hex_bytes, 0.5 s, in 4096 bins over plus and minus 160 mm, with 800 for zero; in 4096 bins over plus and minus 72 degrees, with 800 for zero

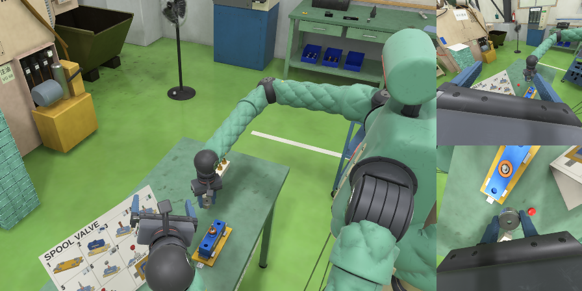R -38 1020 976, 0 100 0, -92 0 -39, 42. L -125 602 573, -20 19 96, 95 27 14, 110. Base. Camera 1169, 0 60 80, 100 -1 0

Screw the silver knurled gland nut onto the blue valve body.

AB98AF8017FA8047BEB4C800800800800800800000800800800
